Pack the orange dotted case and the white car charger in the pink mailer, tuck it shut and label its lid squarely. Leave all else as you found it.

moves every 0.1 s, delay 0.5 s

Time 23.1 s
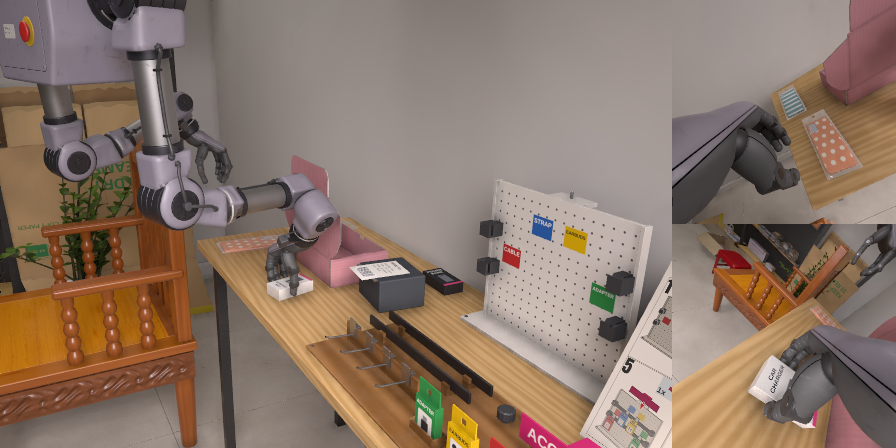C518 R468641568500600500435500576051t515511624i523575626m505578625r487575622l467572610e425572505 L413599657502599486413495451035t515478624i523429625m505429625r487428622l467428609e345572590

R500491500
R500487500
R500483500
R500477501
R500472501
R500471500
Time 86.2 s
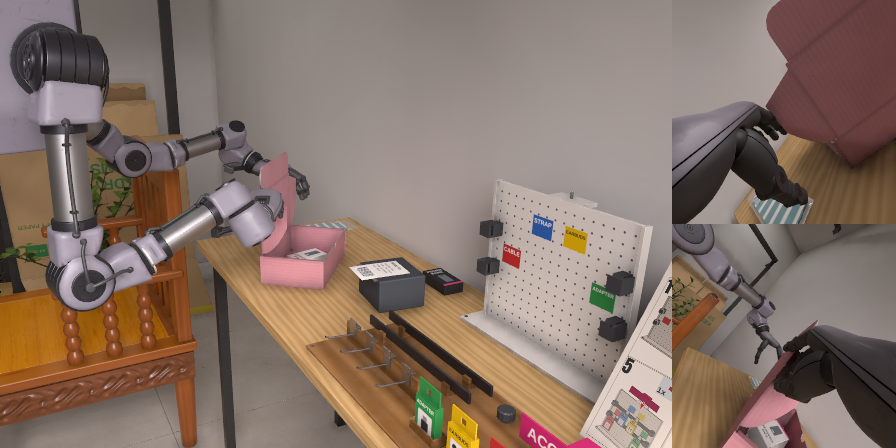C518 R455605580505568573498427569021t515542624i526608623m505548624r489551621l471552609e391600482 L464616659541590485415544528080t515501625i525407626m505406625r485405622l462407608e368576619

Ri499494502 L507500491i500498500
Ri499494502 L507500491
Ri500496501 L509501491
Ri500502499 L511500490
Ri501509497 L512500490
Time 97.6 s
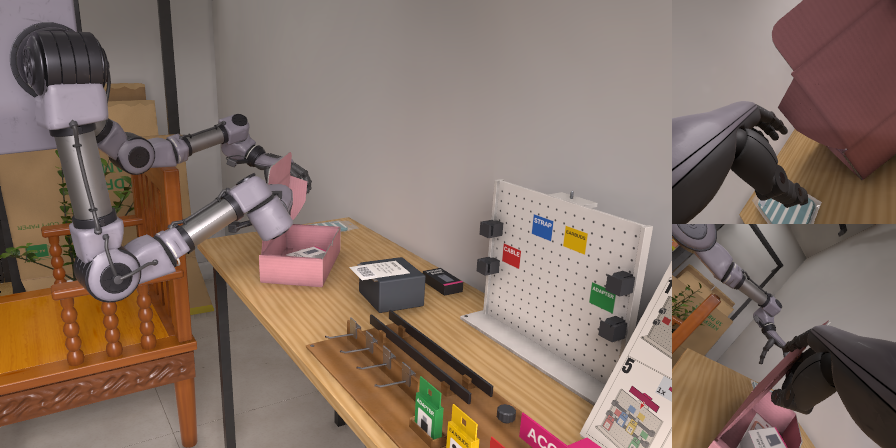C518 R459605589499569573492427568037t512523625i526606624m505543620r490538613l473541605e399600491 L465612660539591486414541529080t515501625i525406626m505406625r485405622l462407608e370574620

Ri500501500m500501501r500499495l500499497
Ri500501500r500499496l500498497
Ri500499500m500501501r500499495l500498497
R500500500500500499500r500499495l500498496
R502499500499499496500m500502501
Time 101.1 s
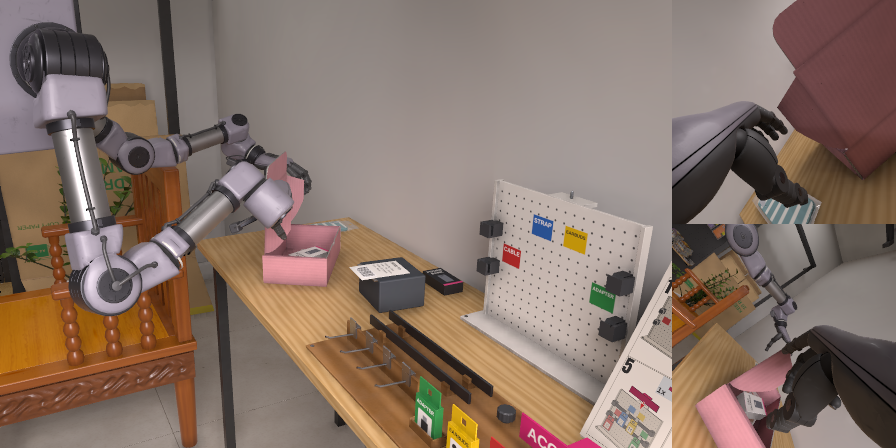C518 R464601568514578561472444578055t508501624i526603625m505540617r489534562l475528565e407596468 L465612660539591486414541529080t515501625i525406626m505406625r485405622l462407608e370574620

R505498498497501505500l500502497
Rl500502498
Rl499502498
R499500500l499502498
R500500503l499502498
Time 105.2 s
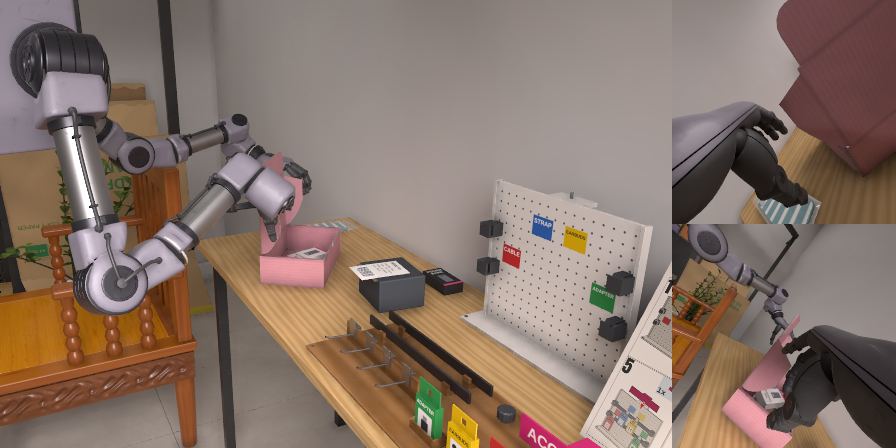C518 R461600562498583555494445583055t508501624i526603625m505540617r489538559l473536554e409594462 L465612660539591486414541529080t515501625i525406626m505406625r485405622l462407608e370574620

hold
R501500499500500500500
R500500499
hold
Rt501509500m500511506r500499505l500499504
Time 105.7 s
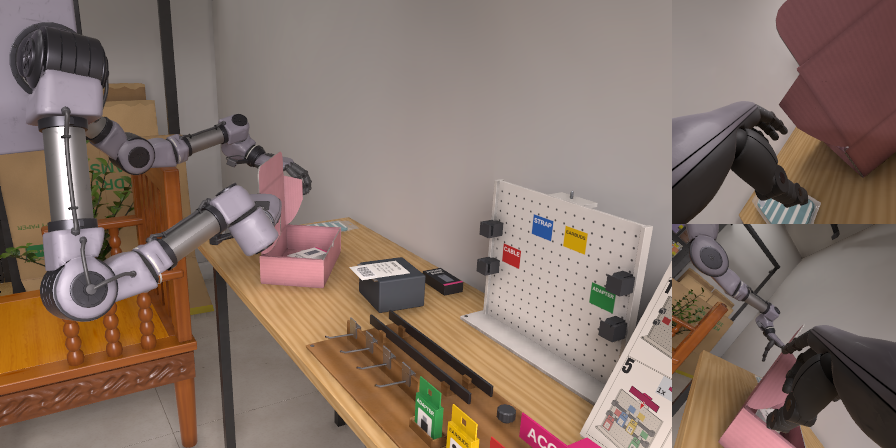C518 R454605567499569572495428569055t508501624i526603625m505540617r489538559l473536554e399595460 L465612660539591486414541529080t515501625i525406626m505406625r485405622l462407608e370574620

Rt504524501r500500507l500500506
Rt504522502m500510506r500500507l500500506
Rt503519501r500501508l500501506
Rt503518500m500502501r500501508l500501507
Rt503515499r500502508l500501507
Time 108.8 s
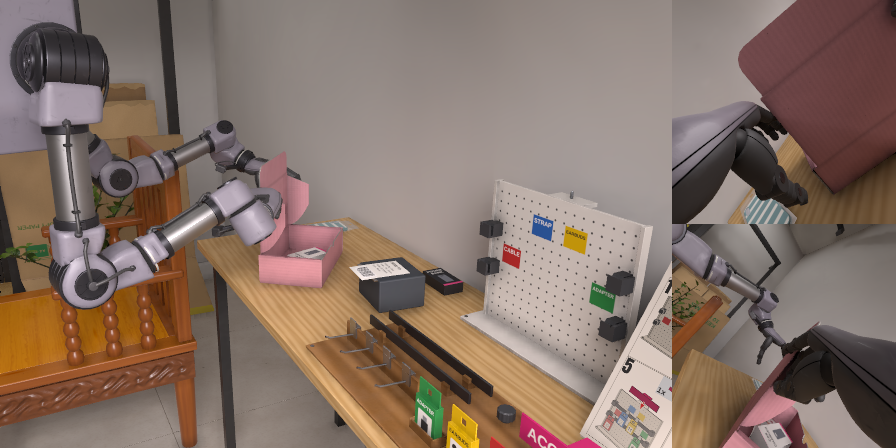C518 R454605582503569573495427569022t514539625i526603625m505549622r489541603l473539589e391600484 L461612646542590487414544526080t515501625i525406626m505406625r485405622l462407608e362586607

Rm500497499r500502504l500502503
Rm500496498r500502504l500502503
Rm500497498r500503504l500502503 Li500498500
R498501501500502502500m500500499r500503504l500502503 L501500497501502501500
R496502500500503504500m500502501r500503504l500502503 L502501495501504502500
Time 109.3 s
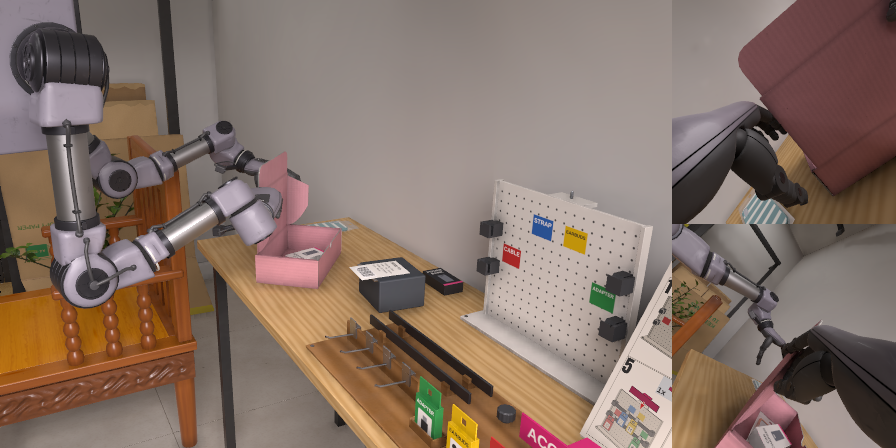C518 R454605583503568573495427568026t514540624i526603625m505558626r489544609l473540594e391600485 L461612645542590487414544526080t515501625i525406625m505406625r485405622l462407608e362586606

R498503500500502506500r500503503l500502503 L504501495501504502500
R503504500500501508500r500503503l500502503 L505502495501502503500
R508505499501500509500m500502501l500503503 L508504495501501505500
R510506499501500511500i500499500m500503501l499503503 L510505495502501506500
R511507498501500513500l499503503 L511506495502501507500
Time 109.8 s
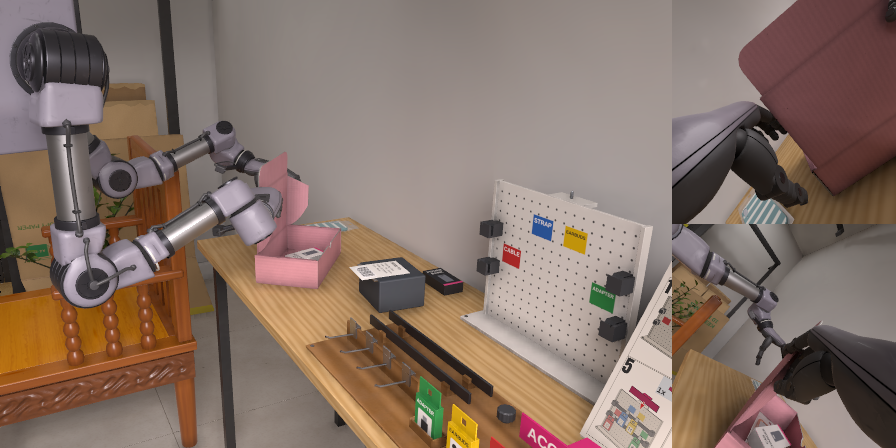C518 R454605583503568573496427568023t514540624i526603625m505554624r489548616l472543599e390600485 L461612645541590487414543527080t515501625i525406625m505406625r485405622l462407608e363586606

R511507498501500513500l499503502 L511507496502501508500
R511508498502500514500m500503501l499503502 L512508496503501509500
R512509498502500515500l499504502 L513508496503501509500
R513511498502500515500i500499501m500503501 L513509495503501510500
R514513498502500515500 L514510496503501511500i500501500
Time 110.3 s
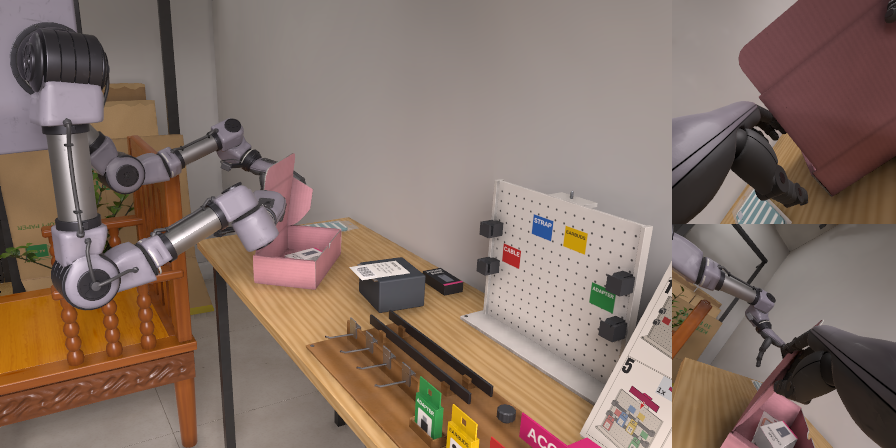C518 R456607583496566575507425566024t514540624i526603625m505554625r489552620l472547604e393600483 L464613644534593486412537529081t515501625i525405625m505406625r485405622l462407608e368583606

R513514498502500514500i500498501l500501501 L513512496503501511500
R512514497502500513500i500497501 L512512497503501510500
R507510499i500496501 L507508498502500507500
R503505500500499504500
Ri500498501m500502501 L499501499
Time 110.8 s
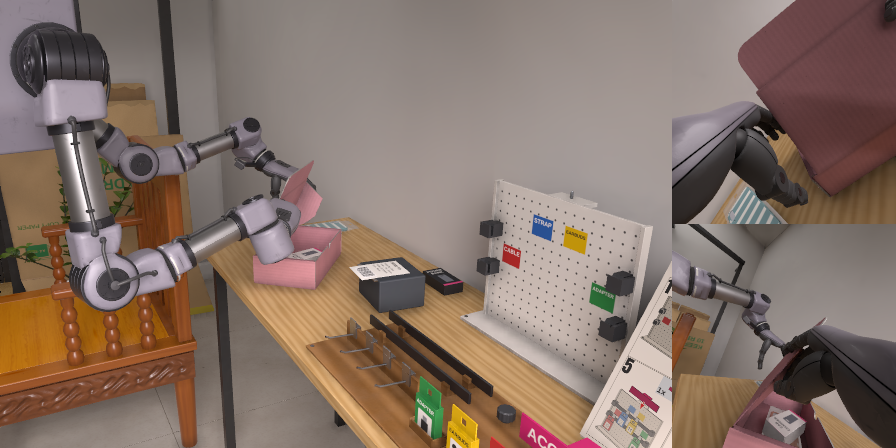C518 R461610582481560577525427563025t514539624i526603625m505556625r489552620l471553608e403599479 L470616643520597489407523530081t515501625i525405625m505406625r485405622l462407608e378576605

Ri500501500 L499501499501501500500
hold
Ri500498501 Li500499501
R499502500m500501500
R499502499499500500500 L500501500t500502500i500497501m500498500r500498500l500498499
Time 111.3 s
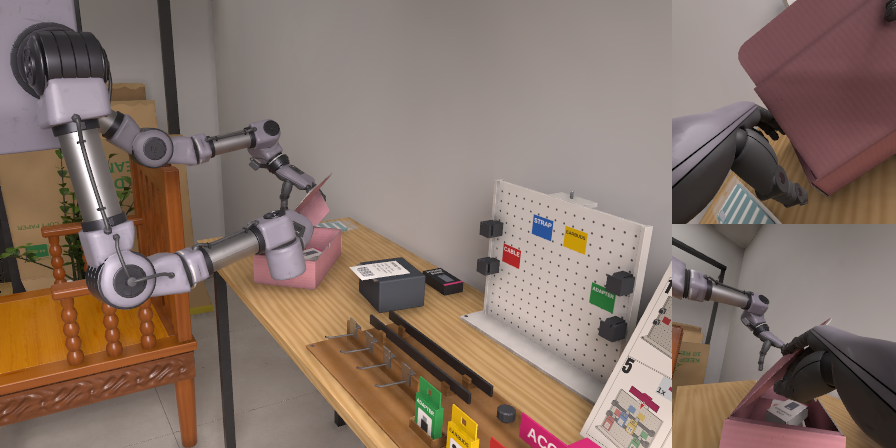C518 R465614581471554579537430561024t514539624i525601626m505557626r489552620l470554609e409598478 L474621642507599492405509530080t515501625i525407625m505406625r485405622l462407608e386568606

R500504495496501501500 L502499504501500500500t500506500i501494500m500494500r500495500l499495498
R502506490493503501500 L504497507501498499500t500509499i501491499m500491500r499492500l498493497
R503508486491504501500 L506495509502498498500t500509499i501489497m500490500r499493500l498493496
R503509483490504501500 L506495510502498498500i501495498r499493500
R503509484490503501500 L507495510502498498500i500498499
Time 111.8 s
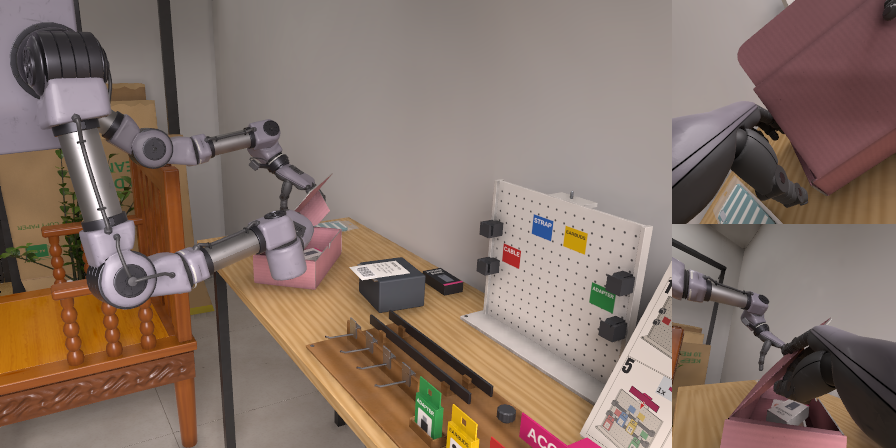C518 R465614581471554579537430561025t514539624i526602625m505557626r489552620l470554609e409598478 L474621642507599492405509531081t515501625i525405626m505405625r485405622l462407608e386568606

R503508486492503501500i499494502 L506496509502497498500
R502506491495502501500 L504498505
Ri499491503 L501499502
Rm500502501
R499502499499501500500m500503501
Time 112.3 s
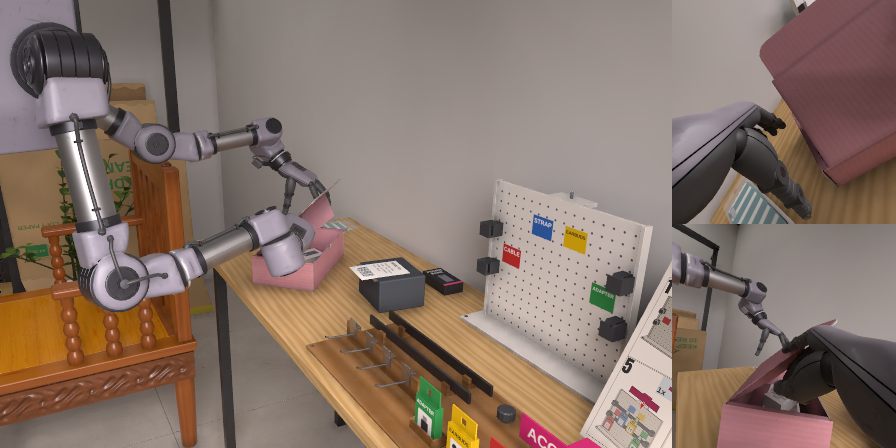C518 R467617575474563573541439568027t514539624i526605625m505558626r489552620l470554609e407598475 L476619646509599495405510528096t515512623i526395625m505394626r484395622l461401605e387566607

Ri500490503
Ri500490503
Ri500489503m500504501
Ri500489503 L499498500
Ri500489503 L497489500
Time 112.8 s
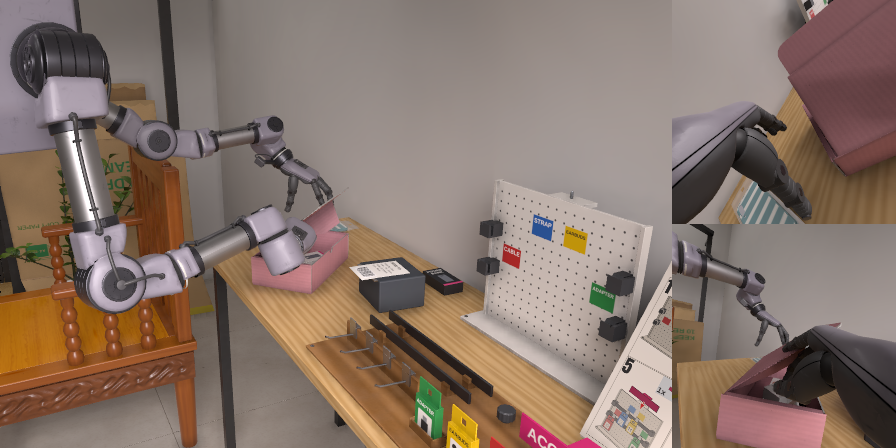C518 R468619573475567570543442570027t514539624i526607624m505557626r489552620l471554609e407597473 L478618648511599496404511526096t515512623i526399626m505394626r484393622l461401605e388564609

Ri500489503 L493478500
Ri500488504 L490473496497501498500
Ri500488504 L488475492494502495500
Ri500487504m500504501 L489487487491503491500
Ri500488504 L491499483489504489500
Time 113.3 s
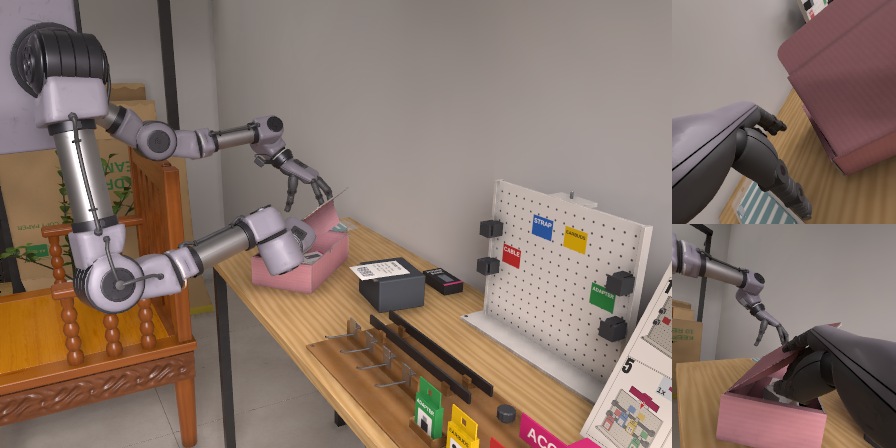C518 R468619573476567570543442569027t514539624i526606624m505558626r489552620l470554609e406597473 L478617648511599496404511526096t515512623i526399626m505394626r484394622l461401605e388564608

Ri500488504 L492507480487505488500
Ri500487504 L493507480487505487500
Ri500487504m500505502 L492507480487504487500
Ri500487504 L493506480487504487500
Ri500487503 L493507480487505487500
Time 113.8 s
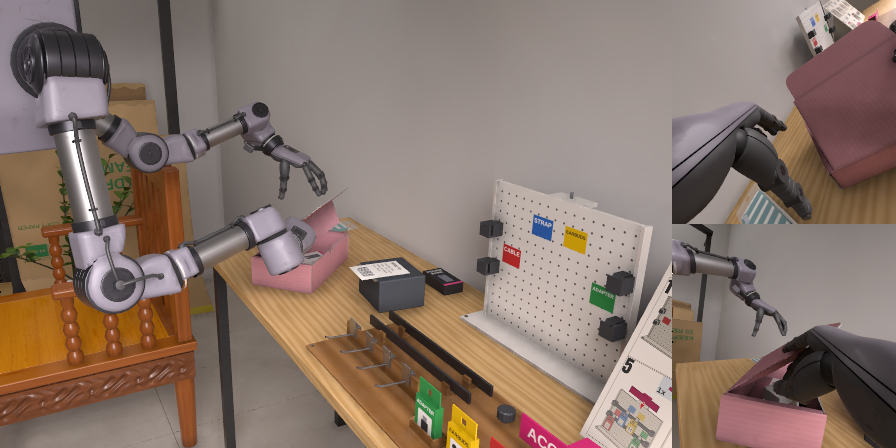C518 R468618573476567570543442569027t514539624i526605624m505558626r489552620l471554609e406597473 L473607644520597488407522528096t515512623i526399626m505394626r484394622l461401605e383571607

Ri500487504 L493507480487505487500
Ri500487503m499503500 L493507480487504487500
Ri500487503 L493507480487504488500
Ri500487504 L494507481488504488500
Ri500487504 L495508482489504489500
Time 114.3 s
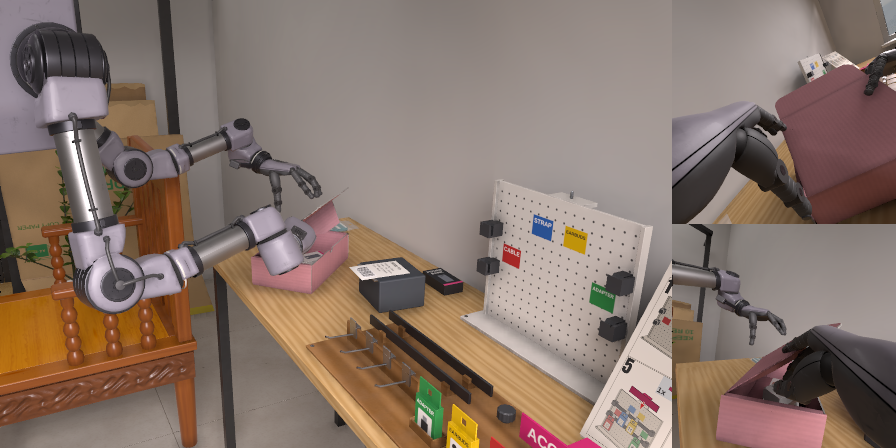C518 R468618573476567571543442569027t514539624i526605625m505559627r489552620l470554609e406597473 L471609632539585465417549527096t515512623i526399626m505394626r484394622l461401605e372580606

Ri500487504 L499511486492503492500
Ri500486504 L503513491
Ri500487504m499504501 L507514494499501500500
Ri500487503 L507514495500501501500
Ri500487503 L504509498
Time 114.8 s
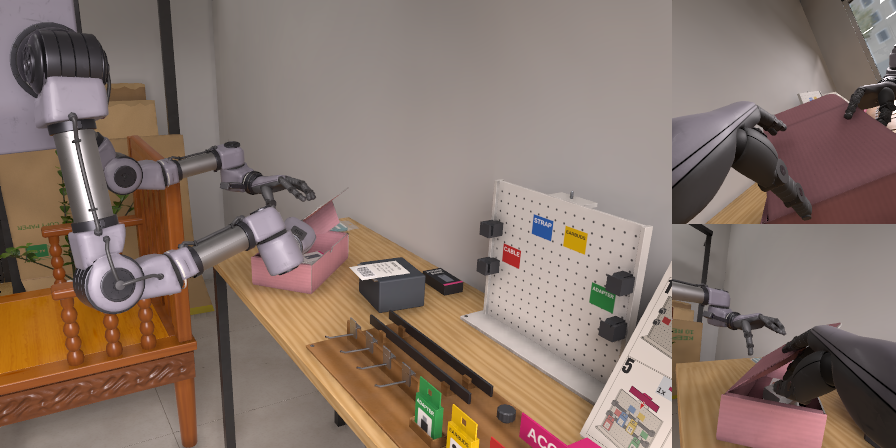C518 R468618573476567571543442569027t514539624i526605625m505559627r489552620l470554609e406597473 L468612622552565445432571520096t515512623i526398626m505394626r484394622l461401605e365584607

Ri500487503 L501504499
Ri500487504
Ri500487504
Ri501505498m500493497
Ri501506498 Lr500502500
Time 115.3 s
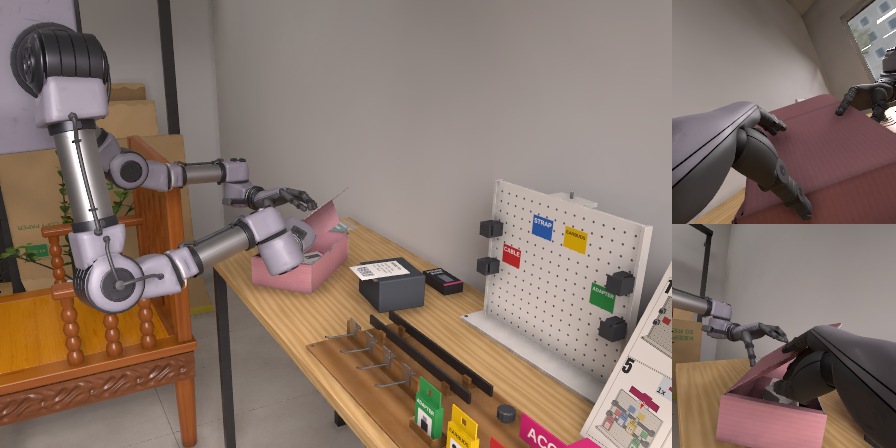C518 R468618573476567571543442569027t514539624i526604625m505559627r489552620l470554609e406597473 L470618618554560440436575518096t515512623i526398626m505394626r484393622l461401605e369581609

Rm500494497
R500501499i501506497
Ri501506497m500500499
Lr500502501
Ri501506497
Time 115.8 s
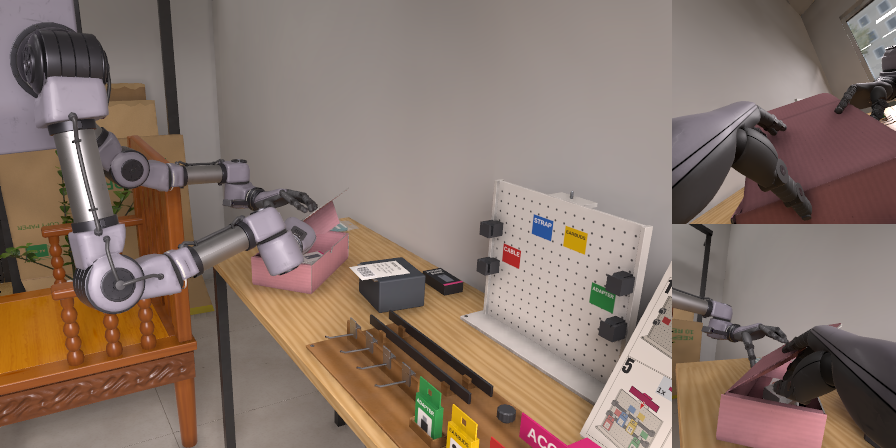C518 R468619573476567570543442569027t514539624i526606624m505556626r489552620l470554609e406597473 L470619618554560441436575518096t515512623i526398626m505394626r484393622l461400604e369581609

Ri501506497
Ri501506497
Ri501506497
Ri501505497
Ri501505497
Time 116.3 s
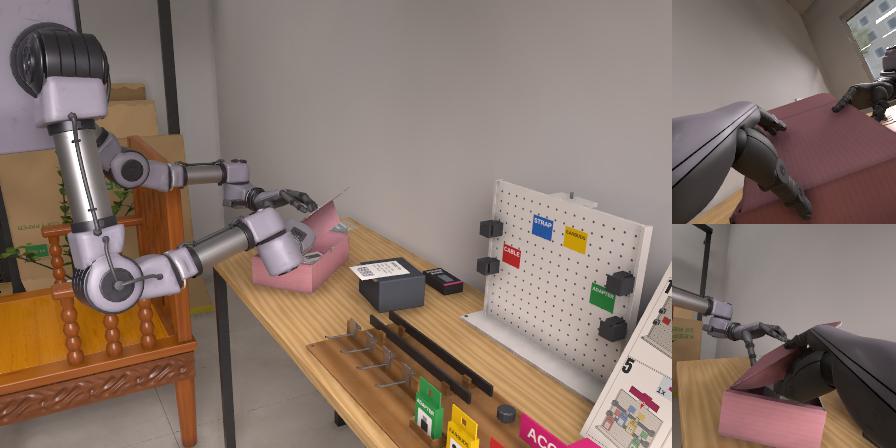C518 R468619572476567570543443570028t514539624i527613621m505551623r489552620l471554609e406597472 L470619617554560441436575518096t515512623i526398626m505394626r484393621l461400604e369581609

Ri501505497 Lr500503501
R500500499i501505497 L501500500
R497499494i501505496 L503501501501501502500
R493499487i501505496 L506501502501502503500
R490498480i501505496 L505501501501502502500
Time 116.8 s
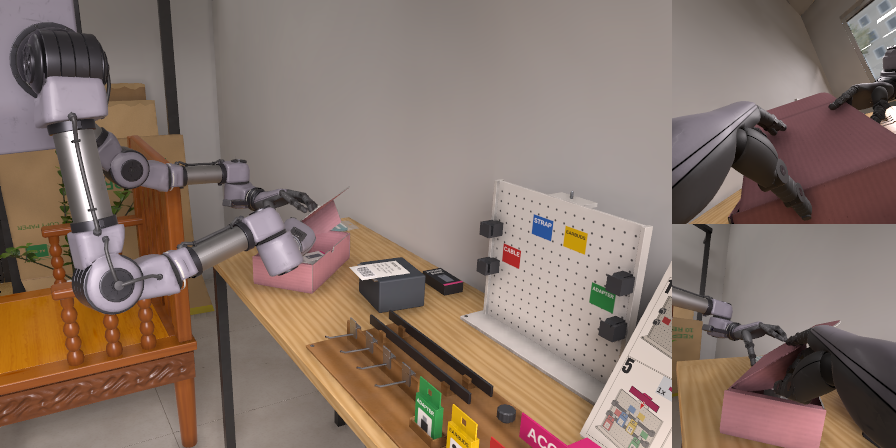C518 R468619572476567570543443570032t514539624i528621617m505551623r489552620l470554609e406597472 L470619617554560441436575518096t515512623i526398626m505394626r484393622l461400604e369581609

R489498476
R487497474i501505496
R488497475i501505496
R493498485i501505496
Ri501505496
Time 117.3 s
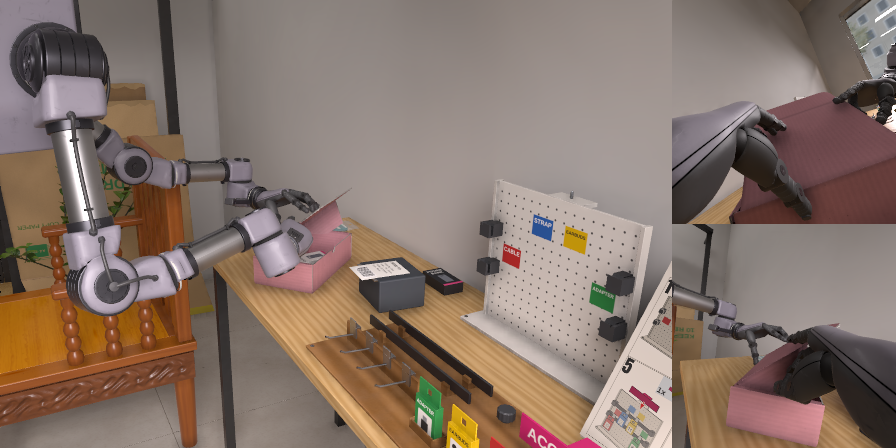C518 R466619569476568570543443570035t514539624i528626614m505552623r489552620l470554609e405597469 L471619618551561440435573520096t515512623i526398626m505394626r484394622l461400604e371579610

R499500500i501505496
Ri501505496
Ri499494505m500501501
Ri499491507
Ri499488509
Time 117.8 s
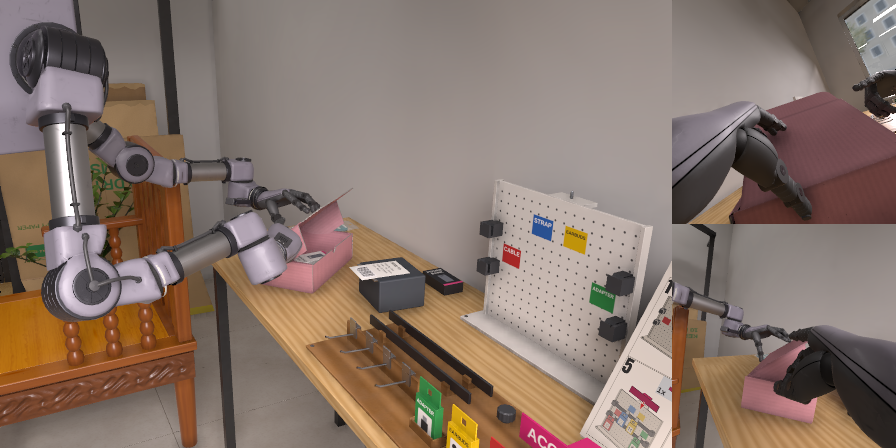C518 R461618558476568570543443570037t514539624i529632609m505552623r489552620l471554609e404592454 L471619618551562440435573520096t515512623i526398625m505394626r484394622l461399604e372578611

Ri499488508
Ri499487507 Lr500502500
Ri499487507
Ri499487506
Ri499486505
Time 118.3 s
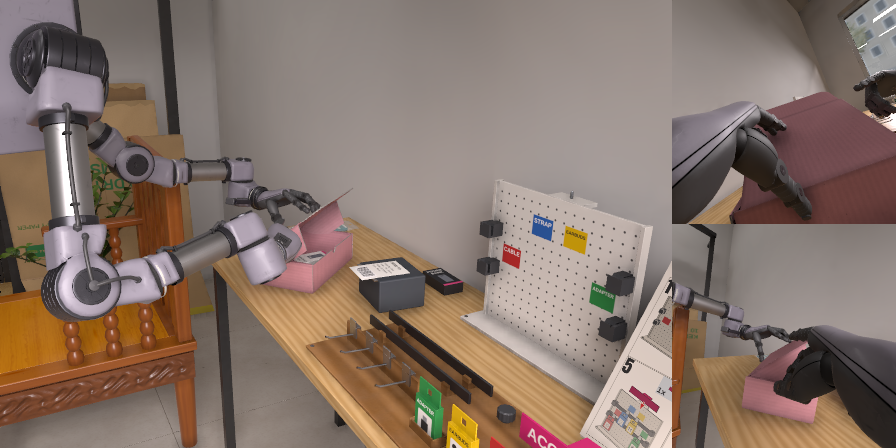C518 R461618558476567570543443570036t514539624i528628612m505553624r489552620l471554609e404591453 L471619618551562440435573520096t515512623i526398625m505394626r484394622l461399604e372578611

Ri499486504 L500500500
Ri499486504
Ri499486502
Ri499486502
Ri499485501 Lr500501501
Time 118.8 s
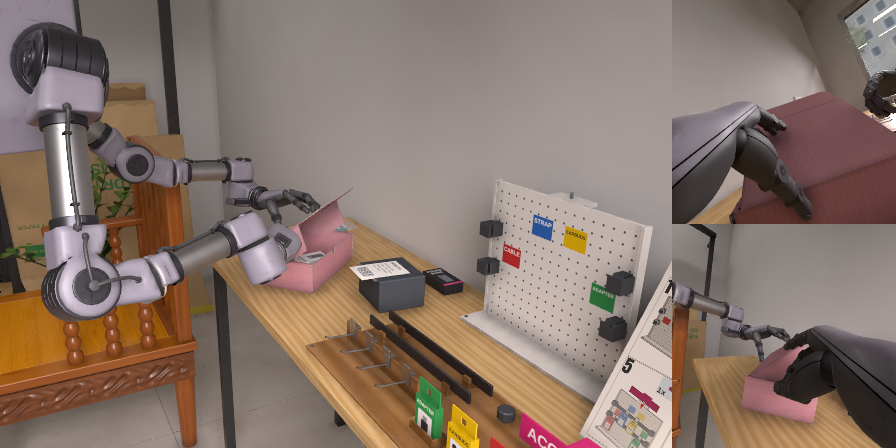C518 R461618558476568570543443570026t514539624i526609623m505553624r489552620l471554609e404591453 L471619618551562440435573520096t515512623i526398625m505394626r484394621l461399604e372578611

R501499500i499487500
R504498501497502498500i499487500 L502502500501502502500
R507496501494505497500i499488499 L503504499503503504500
R509494501492507496500i499489499 L504504498505504507500
R510494500491508495500i499489499 L504505498507503510500
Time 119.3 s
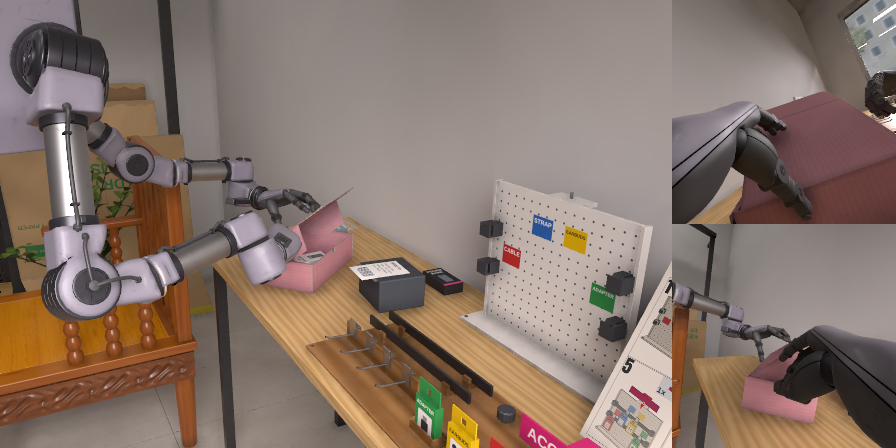C518 R461618558476567570543443570015t514540624i524586628m505553624r489552620l471554609e404591453 L471619618551562440435573520096t515512623i526397625m505394626r484394621l461399604e372578611

R510494500491509495500i499490499 L506504497508503512500
R511493501491509495500i499490498 L506504498509503514500r500504501
R511493502491508495500i499490497 L506505498510503514500
R511494502490508494500 L505506498510503514500r500505501
R510494501490509495500 L504505498509503513500
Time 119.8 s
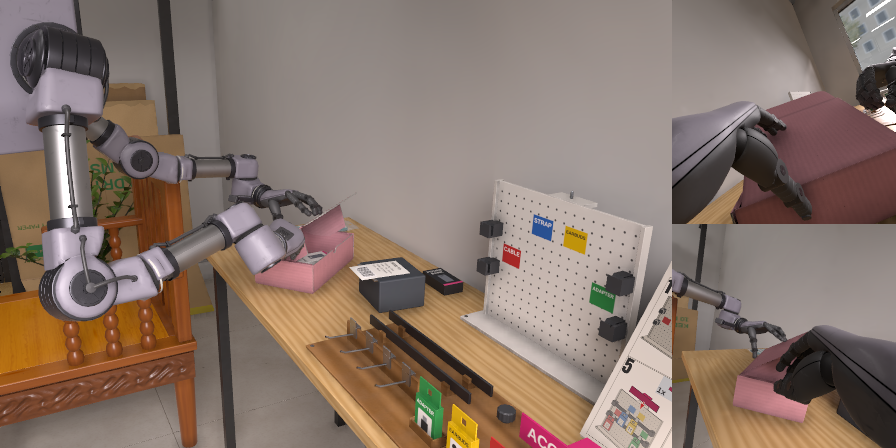C518 R464616558483574565546447572005t514540624i522567627m505553624r489552620l471554609e401593456 L472621618545568441432568526096t515512623i526397625m505394626r484392622l461399604e375576611

R510494500491509495500i500499500 L503505498509503513500
R510494501491508495500 L503505498508503512500
R511495501490508495500 L503506498507503511500
R510495502491508495500 L502504499506502509500r500504501
R508495501492507496500 L501503499505502507500
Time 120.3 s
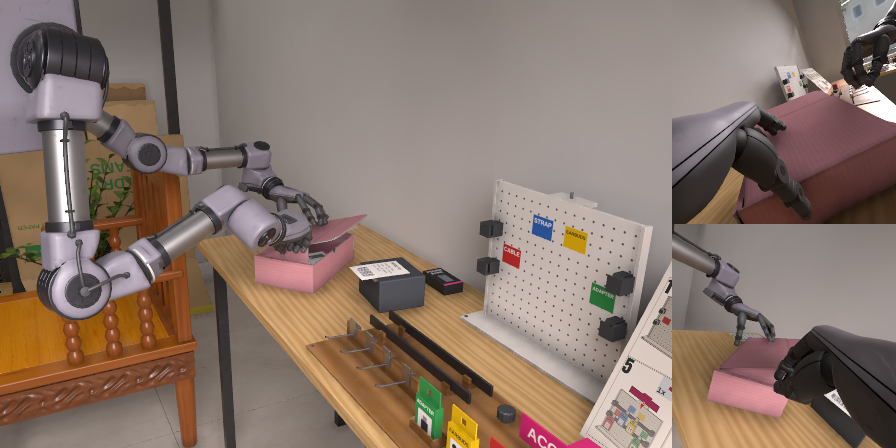C518 R470613559500585553552455572000t514539624i521553624m505553624r489552620l471554609e395597467 L474623618525584452420546539096t515512623i526397625m505394626r484393621l461399604e381572608

R504497500 L500503499503501505500
L500502499502501504500r500503501
hold
Lr500502501
L499502499
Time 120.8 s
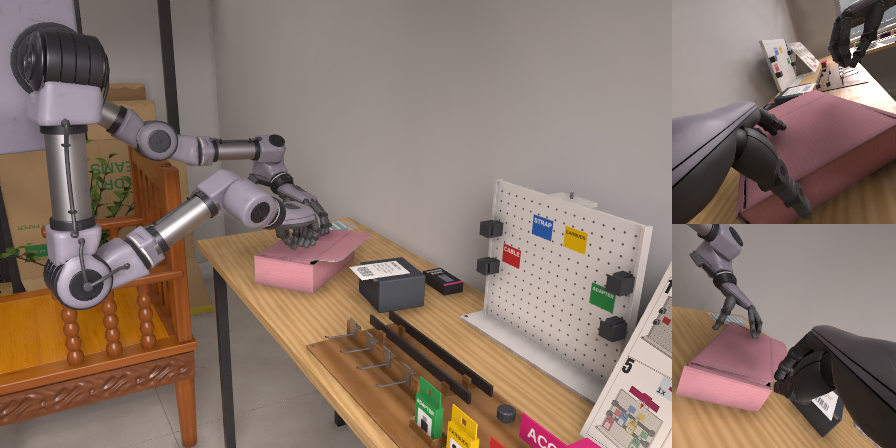C518 R476611559514591539559461571000t514539624i521552624m505553624r489552620l471554609e389600483 L475626618507592462415526547096t515512623i526397625m505394626r484394622l461399604e389564607

hold
hold
R508502509500501499500 L500502498500499501500t500495502i500501500m500502500r500502500l500502501
R516503518 L501502498499498500500t500494502i500504501m500505500r500504500l501503502
R525504529500501500500 L502502498499497500500i500503500
R530505533500502500500 L502501498499497500500i500500499m500504500r500504500
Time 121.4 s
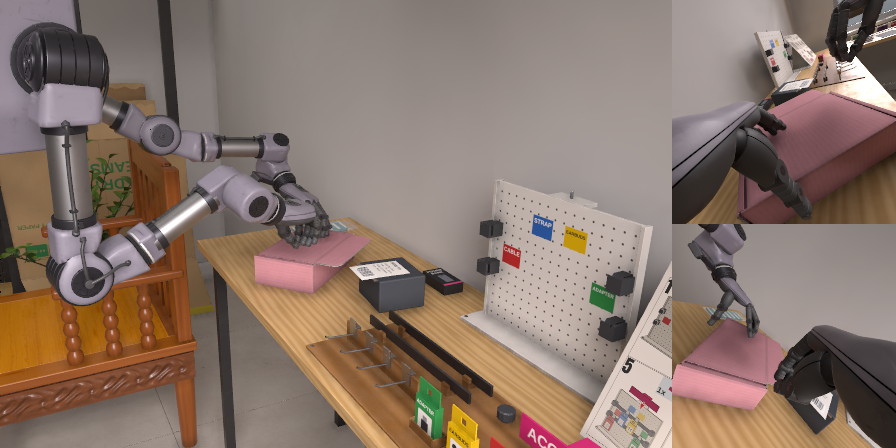C518 R477610559515592536560462571000t514539624i521552624m505553624r489552620l471554609e388600487 L475626618503593465415521549096t515512623i526397625m505394626r484395622l461399604e391561607

R532506535 L502501497499497500500t500495501m500501500
R531506536500502500500 L501501498499497499500t500487502i500501500m500502500
R531506536499502500500 L501501499t501480502i500504500m500504500
R531506536499502500500 Lt501486502i500501500m500503500r500504500l500502501
R532505536500502499500 L501500500r501506500
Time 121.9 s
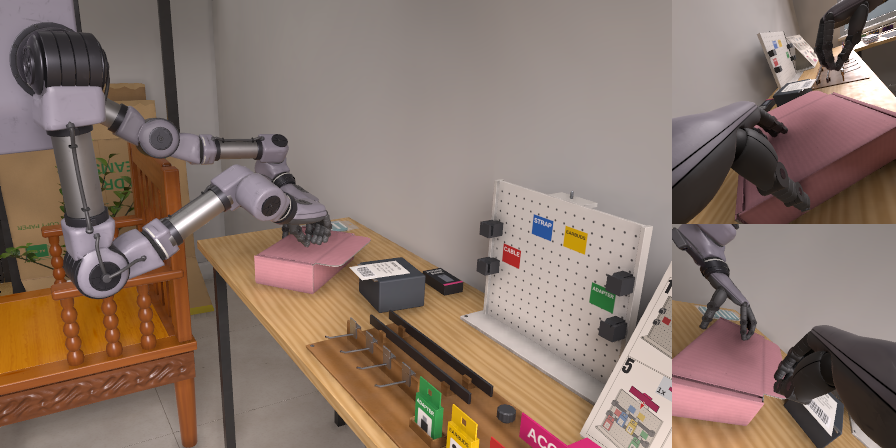C518 R484612567516592536561462570000t514539624i521552624m505553624r489552620l471554609e393600495 L476626617505593464414523546090t515506625i525404627m505398626r484397622l461403606e390562606

R531505534500503499500 Lt500498500l501503501
R527505530 Lt500501499i501494498r500504501
R520504523 Lt500502499
R511502513m500499500 Lt500503499i501493498m500499500
Lt500505500r500500501l499498499
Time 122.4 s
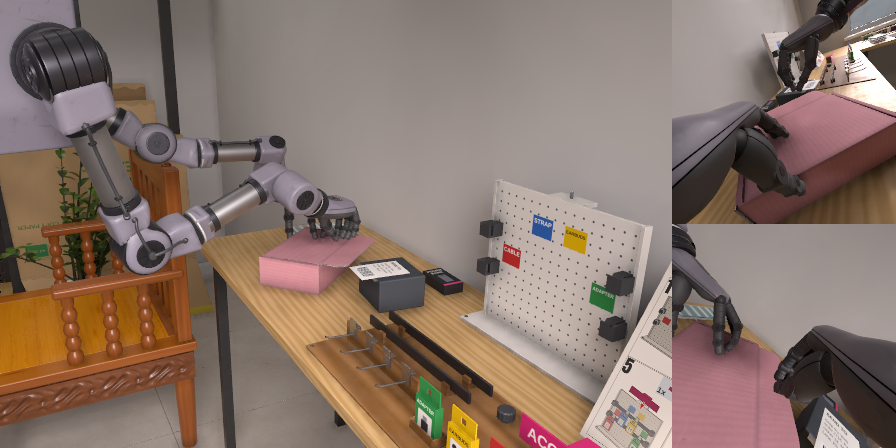C518 R500615585517592534563463568000t514539624i521552624m505553624r489552620l471554609e407596512 L477626616508593463413524543071t516492627i524411629m505402625r484399621l461403606e389565605

Lt500506500i501493498r500498500l499496499
Lt500511498i501491497m500499500
hold
hold
R506509498 L500501499500500501500
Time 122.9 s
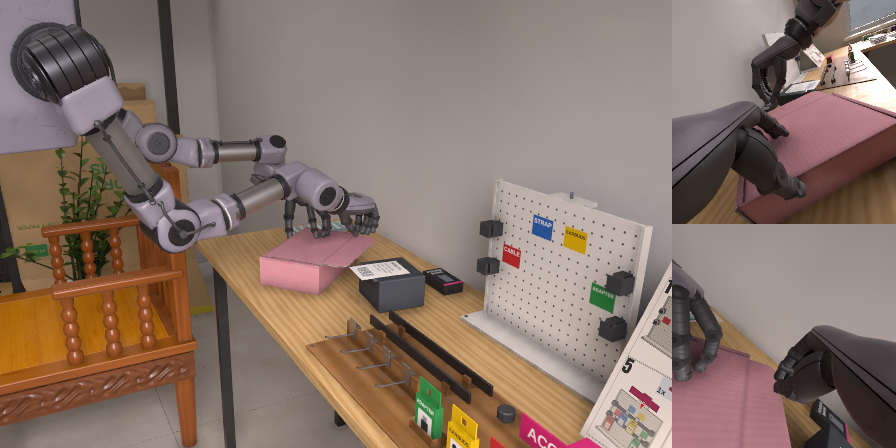C518 R511617597518592534564463567000t514539624i521552624m505552624r489552620l471554609e418589523 L477626616508593463413525543074t515495626i524409628m505401625r485402622l462406607e389565605

R511517497499499499500 L500501499500500502500
R510522497499499498500
R505522499499499497500
R501524499 L499501499
R501524498500500500500
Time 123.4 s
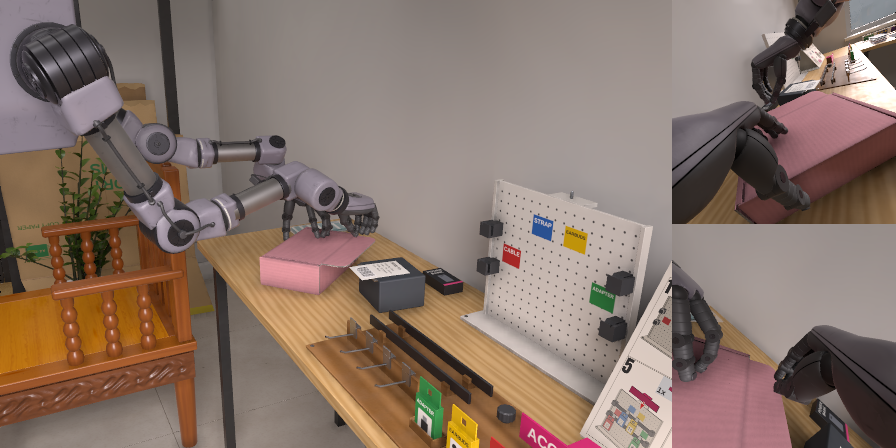C518 R511617597518592534564463567000t514539624i521552624m505552624r489552620l471554609e418589523 L477626616508593463413524543089t515506624i525404627m505400626r484400621l461402605e389565605

R501526498501501502500t500497501 Lr500502501
R501526498501500504500t499494502
R499525499502500506500t499490502 Lr500503501
R499522499502500507500t498488503 L498502499500500501500
R497519499502500506500t499488502 L498502499499500500500
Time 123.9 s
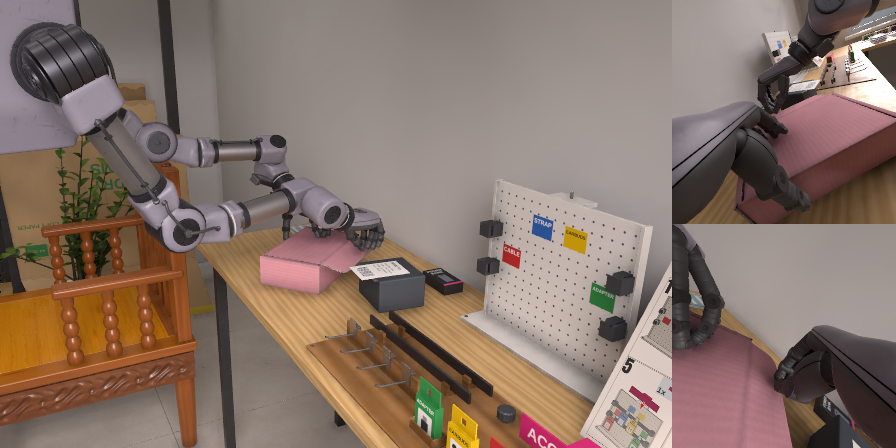C518 R515627596521592533562461568000t515542624i521553624m505552624r489552620l471554609e421588522 L477626616507593463413524543089t515506624i525404627m505400625r484398621l461402605e389565605

R495517500502500505500i500498499 L497501500498499498500
R492512502t501497500i500499500 L497500501498499497500
R490504504t502505498 L497499501498499497500
R489499505t504512497 L498497502496498494500t500499501r500499500
R489494505t505516496 L497497502494497492500t500497501
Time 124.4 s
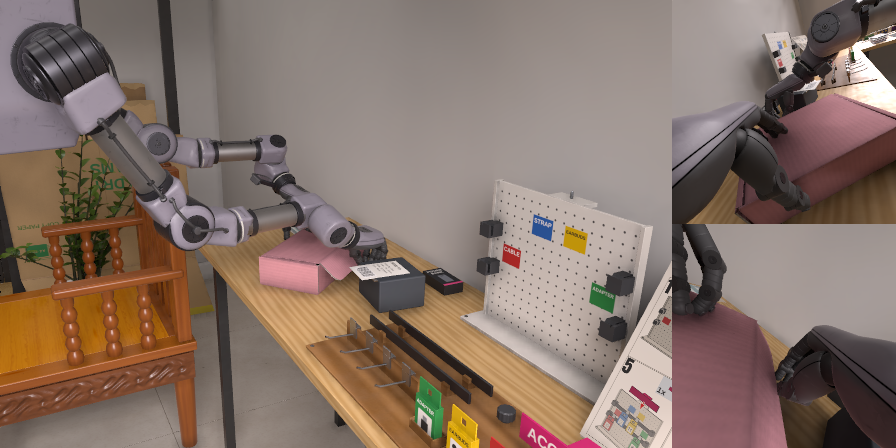C518 R516637596514592536565464567001t512536625i521553624m505552624r489552620l471554609e426587521 L477626616508593463413524543089t515506624i525404627m505400625r485401622l461402605e389565604

R489488505t505516496 L497497502494496490500t500494502
R489485506 L498497502494496490500t501490503
R489484506t504507499i500499499m500499499 L498497501494497490500t501488503
R488484506t503502501 L498498501493497490500t501485504
R489484506501500502500t502497502 L498498501493496489500t501483504
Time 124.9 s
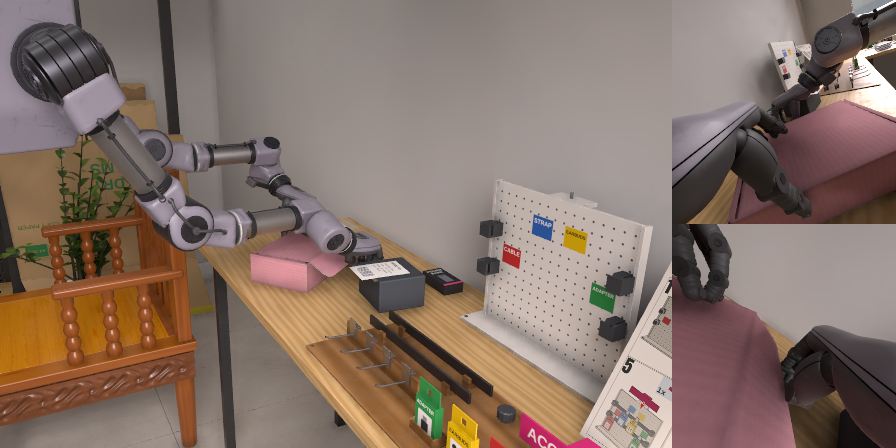C518 R513640597511592537566466566000t513539623i521552624m505552624r489552620l471554609e425587521 L476625617516590459414533539095t515512623i525404627m505400625r485401622l461402605e386569604

R490483506t501493502 L498499501493496489500t501482504
R493482506501501503500t501490501 L499500500494496491500t501480504r500503500
R494481507502501504500t502491500 L500501499494497492500t501480504
R495482508503501506500t502492499 L500501498495497493500t502480504r501506501
R494484509503501508500t503496498 L499501499495497495500t503480503
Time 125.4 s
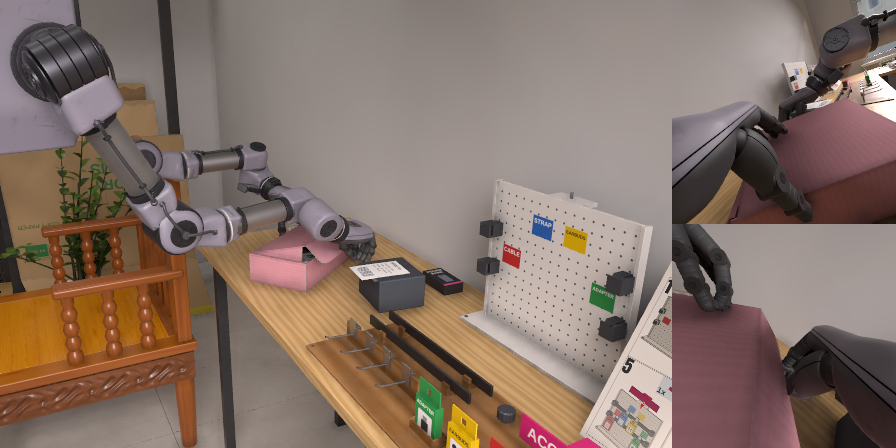C518 R508633598510592537566465567000t512544624i521554625m505554624r489552620l471554609e420589521 L475623619532582452419550530096t514515622i525404627m505400625r484398621l461402605e379575606

R492487510504501511500t504502498 L500502498496498497500t504480503m500505500r501507502
R491489511504501511500t506509499i500501501 L501503497497499498500t505481503r501508502
R491492510504501510500t505510500 Lm500509501r501509502
R491493509503500508500i500502501 Lm500511501r501511502
R493496506502500505500t504505499 Lt503488502m500510502r501511502
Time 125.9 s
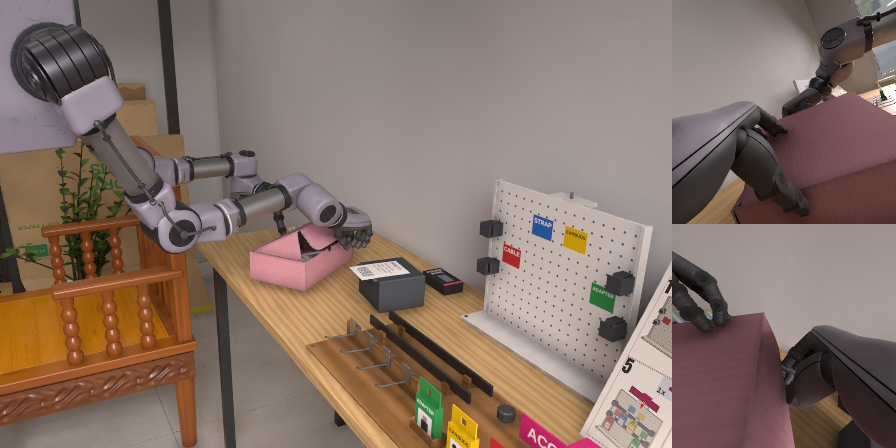C518 R505625601503591541569468565003t510534624i521552624m505552623r489552620l471554609e419589522 L474621620547572448427564522094t513509624i525404627m505396625r484396621l461402605e373579607

Rt504504499i500499500 Lt502491501m500508501r501511502
R498497502t503504499i500498499 Lt501495501m500505501
Rt503505499i500496498 Lt500497500r501511501
Rt503506499i500497498 Lt500499500m500502501
R499497501501500500500i500496498 Lt499500500
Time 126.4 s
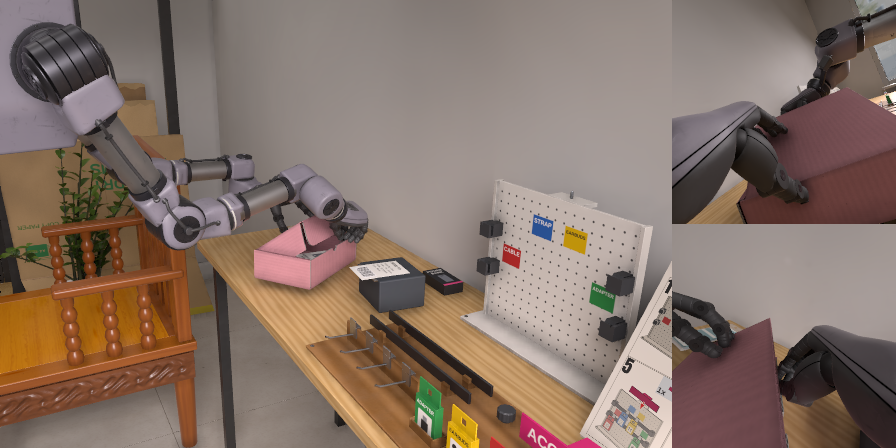C518 R501622605489588546573476564000t513542623i521554625m505553624r489552620l471554609e421588524 L474621620551568447429568519082t516499626i525404627m505400625r484397621l461402605e372580608

R502497501503497499500i500495497 L501505499500502503500t499502499m500500501
R505498501505493498500t502505498i499493497 L502506498501503504500t499503499m500499500
R506499500506490498500 L504505497502504507500t499505499m500498499r501507502
R505500499506490499500i500496499 L503504496504504509500t499506499m500497499r500504501
R504501497505492500500i500498500 L503503496506504511500t498505499m500497499r500502501
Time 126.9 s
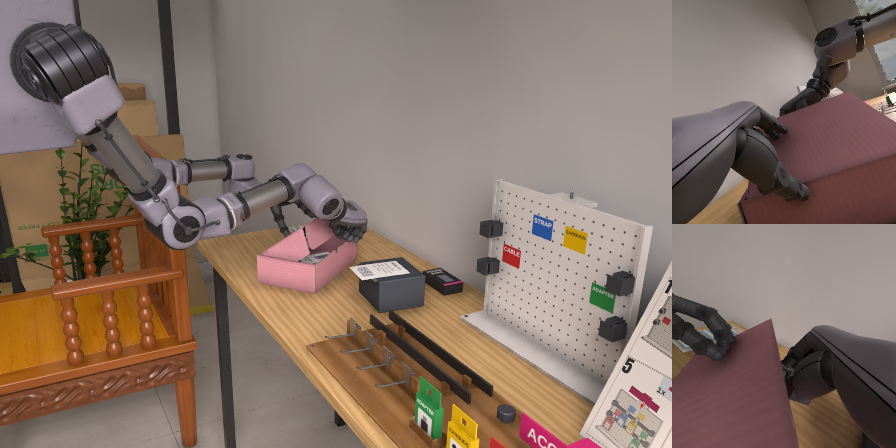C518 R501622605488588546574476563000t515544623i521554625m505553624r489552620l471554609e421588524 L474620620551568447430568519079t517498626i525404627m505404626r484401621l461402605e372580608

R505499497503495500500 L503504495507504512500t499503499r500500501
R507498496500498499500 L504504495507504513500r500498500
R509496496i500496499 L504504494507505512500r500497500
R514493492498500496500i500497499 L504504495508505513500r500497500
R519489489497500494500 L505505495509505514500r500498500
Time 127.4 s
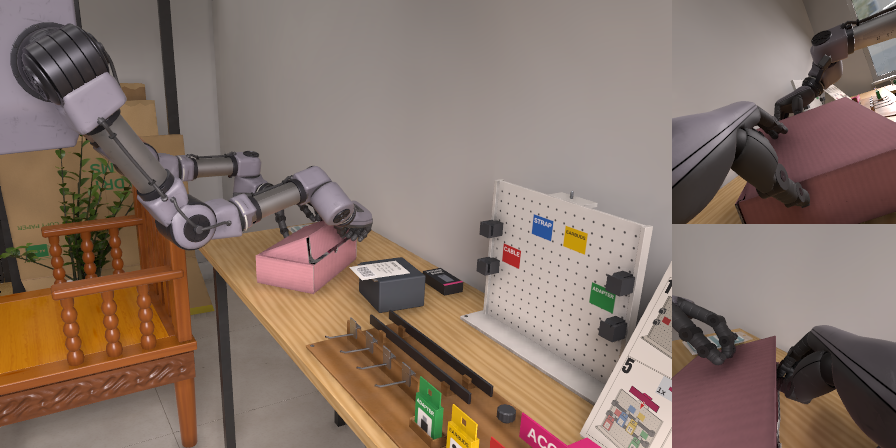C518 R503621605484584552564469570000t515544623i521553624m505553624r489552620l471554609e426587521 L475622619542574447425561525086t516504625i525404627m505402625r485407623l461402605e376576609

R520484488497500493500i500498499 L504506495508505514500r500499500
R518483488497500494500 L502507496508505513500
R513484490 L499510496507504513500r501508501
R509488493499500499500 L497512495506503513500m500503501r501511502
R504494496 L497509495504502510500r501511502
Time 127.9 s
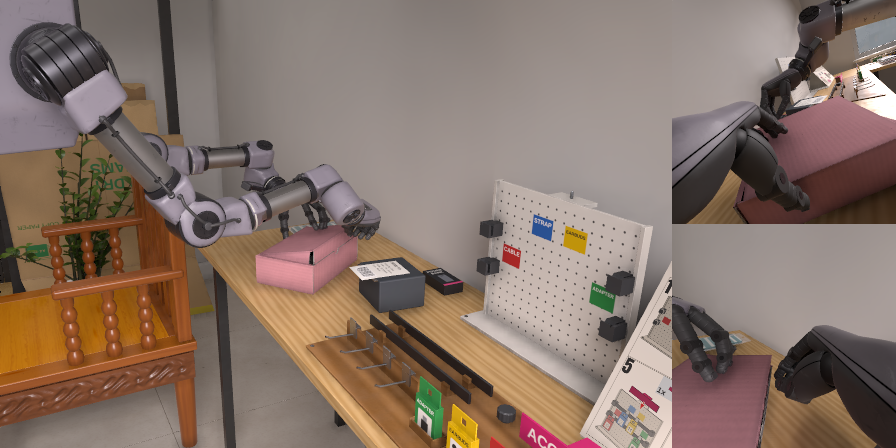C518 R508619603486585551561467572000t515544623i521554625m505553624r489552620l471554609e432585519 L476624617522587455417540538089t515506624i525404627m505401625r484400622l461402605e383571606

L499502498r501508502
hold
R499501500 Lm500499500
R500500499500501500500t500492502i500503500m500504501r500505501l499505501 L497502499
R503499492498504501500t500489502i501506500m500508501r499509501l499507501 L497493499
